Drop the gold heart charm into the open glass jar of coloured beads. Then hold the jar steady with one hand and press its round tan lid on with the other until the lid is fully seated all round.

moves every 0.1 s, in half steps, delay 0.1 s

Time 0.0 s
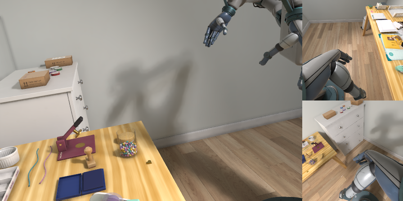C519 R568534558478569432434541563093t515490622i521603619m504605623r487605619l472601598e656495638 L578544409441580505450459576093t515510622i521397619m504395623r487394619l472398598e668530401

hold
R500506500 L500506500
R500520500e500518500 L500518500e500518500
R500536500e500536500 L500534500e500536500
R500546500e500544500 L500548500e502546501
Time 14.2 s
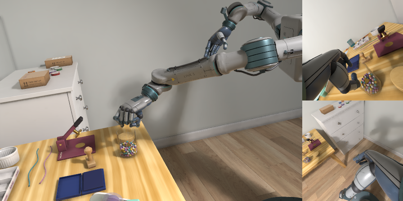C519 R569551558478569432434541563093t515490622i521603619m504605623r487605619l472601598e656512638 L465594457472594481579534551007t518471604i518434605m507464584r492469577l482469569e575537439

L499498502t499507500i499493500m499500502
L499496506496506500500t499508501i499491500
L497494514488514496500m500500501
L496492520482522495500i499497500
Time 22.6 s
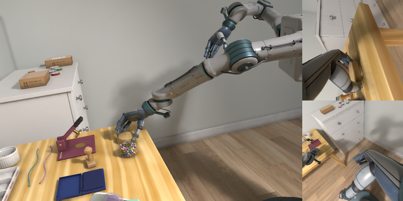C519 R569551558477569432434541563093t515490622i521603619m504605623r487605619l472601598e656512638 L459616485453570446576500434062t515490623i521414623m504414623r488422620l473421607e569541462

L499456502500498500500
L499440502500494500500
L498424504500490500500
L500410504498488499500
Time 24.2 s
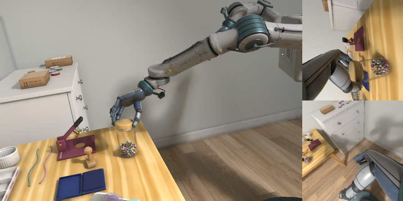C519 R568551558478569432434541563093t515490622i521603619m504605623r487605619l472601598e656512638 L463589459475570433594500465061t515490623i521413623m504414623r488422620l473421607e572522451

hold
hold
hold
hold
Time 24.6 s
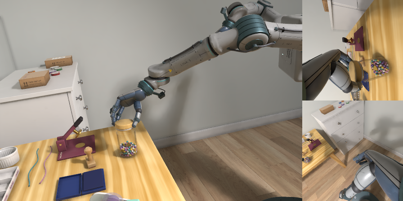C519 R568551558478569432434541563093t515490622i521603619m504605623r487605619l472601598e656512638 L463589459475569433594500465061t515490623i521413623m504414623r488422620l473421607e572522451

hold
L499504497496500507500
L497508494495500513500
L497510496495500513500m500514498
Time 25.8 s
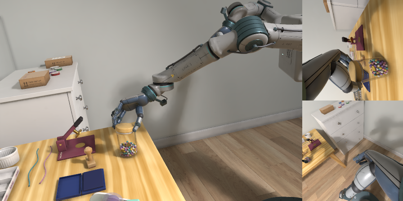C519 R569551558477569432434541563093t515490622i521603619m504605623r487605619l472601598e656512638 L464593459469565430593506464061t515490623i521413623m503414623r488422620l473421607e572523452

L495502497509500487500
L495504497506500489500
L498508499503500495500
hold
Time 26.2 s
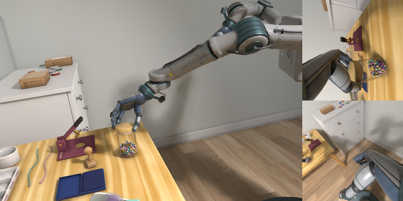C519 R569551558477569432434540563093t515490622i521603619m504605623r487605619l472601598e656512638 L463593458474570433594501465061t515490623i521413623m503414623r488422620l473421607e572524452

L501508498501500498500
hold
hold
hold
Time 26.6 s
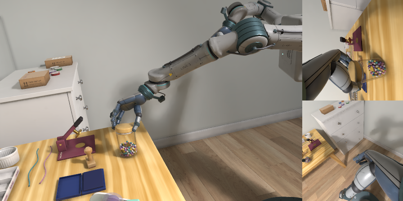C519 R569551558477569432434540563093t515490622i521603619m504605623r487605619l472601598e656512638 L463593459474570434593501465061t514490623i521413623m503414623r488422620l473421607e572524452

hold
hold
hold
hold
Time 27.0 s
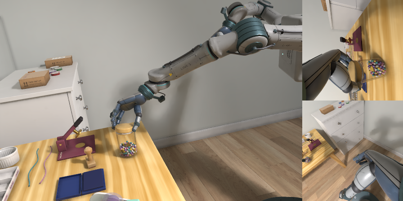C519 R569551558477569432434541563093t515490622i521603619m504605623r487605619l472601598e656512638 L463593459474570434593501465061t514490623i521413623m503414623r488422620l473421607e572524452

hold
hold
hold
L501502498504500497500
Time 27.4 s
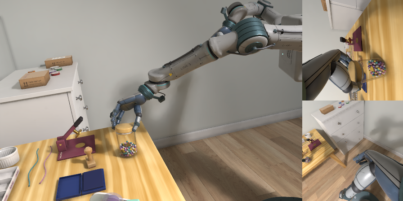C519 R569551558477569432434541563093t515490622i521603619m504605623r487605619l472601598e656512638 L463593459474570434593501465061t514490623i521413623m503414623r488422620l473421607e572524451

L501496498506500497500
L500496500506500497500
L502498501
L504498502505500498500
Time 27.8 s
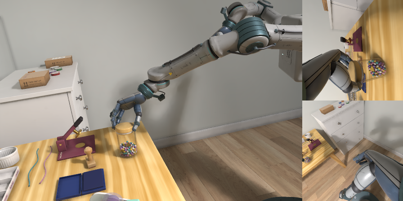C519 R568551557478569432434541563093t515490622i521603619m504605623r487605619l472601598e656512638 L463593458476573436594500465061t515490623i521413623m503414623r488422620l473421607e572524450

L502498501508500498500
L498500499509500496500
L497502496510500494500
L497504496508500498500
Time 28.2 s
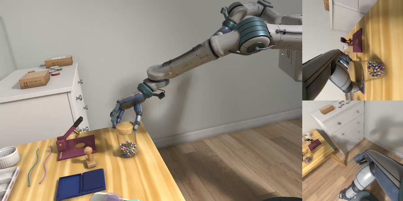C519 R569551558477569432434541563093t515490622i521603619m504605623r487605619l472601598e656512638 L463593459477576440594500465061t515490623i521413623m503414623r488422620l473421607e572524449

L499506497
L501506498
L500502500
hold
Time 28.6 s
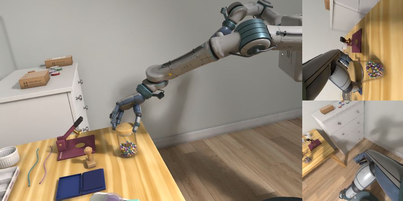C519 R568551558477569432434541563093t515490622i521603619m504605623r487605619l472601598e656512638 L463594458478579443594501465061t515490623i521413623m503414623r488422620l473421607e573525448

hold
hold
hold
hold
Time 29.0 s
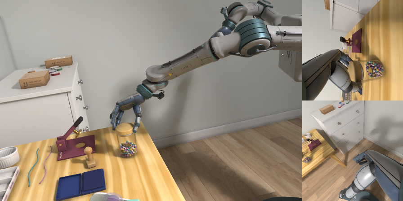C519 R569551558478569432434541563093t515490622i521603619m504605623r487605619l472601598e656512638 L463594458478579443594500465061t515490623i521413623m503414623r488422620l473421607e573525448

hold
hold
hold
hold
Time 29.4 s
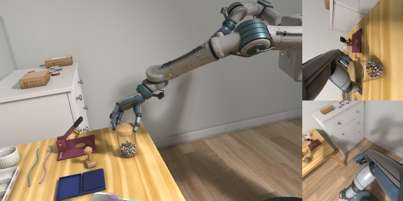C519 R569551558478569432434541563093t515490622i521603619m504605623r487605619l472601598e656512638 L463594458478579443594501465061t515490623i521413623m503414623r488422620l473421607e573525448

Li499530497m502515498
hold
hold
hold
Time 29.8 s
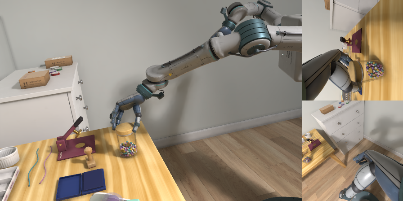C519 R568551558478569432434541563093t515490622i521603619m504605623r487605619l472601598e656512638 L463594458478579443594501465061t515490623i521413623m504414623r488422620l473421607e572525448

hold
hold
hold
hold
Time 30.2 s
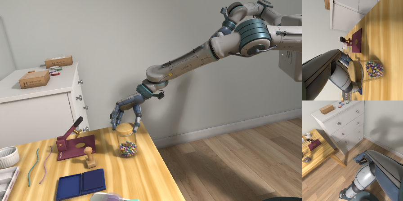C519 R569551558478569432434541563093t515490622i521603619m504605623r487605619l472601598e656512638 L463594458478579443594500465061t515490623i522413623m504414623r488422620l473421607e573525448

hold
hold
hold
hold
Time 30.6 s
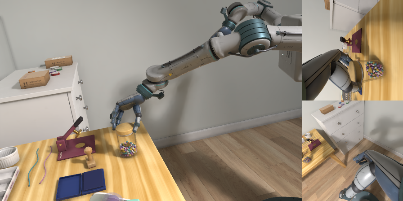C519 R569551558478569432434541563093t515490622i521603619m504605623r487605619l472601598e656512638 L463594458478579443594501465061t515490623i522413623m504414623r488422620l473421607e573525448

hold
hold
hold
Lt503468492i498523499m500511499
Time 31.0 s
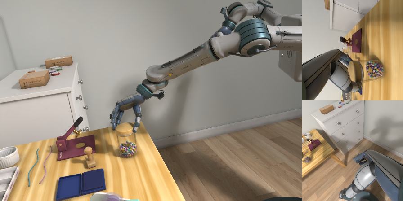C519 R569551558478569432434541563093t515490622i521603619m504605623r487605619l472601598e656512638 L463594458478579443594501465061t515490623i522413623m504414623r488422620l473421607e573525448

Lt501489499i499508501m500504500
Lt500501500i500499500m500499500r500499500l500499500
Lt500503500i501498500m501497500r500496500l500497499
Lt500504499i500495499m501495499r500494500l500495499
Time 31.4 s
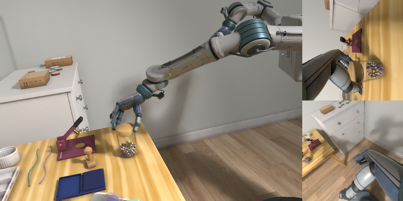C519 R569551558477569432434541563093t515490622i521603619m504605623r487605619l472601598e656512638 L463594458478579443594501465065t515493623i522411623m504413623r488422620l472420607e572525448

Lt500514498i500488497m500486499r500485500l500482493
Lm499491500r500487500l500484494
Lt500506499i500497499m499496500r500489500l500490496
Lt500499500r500493500
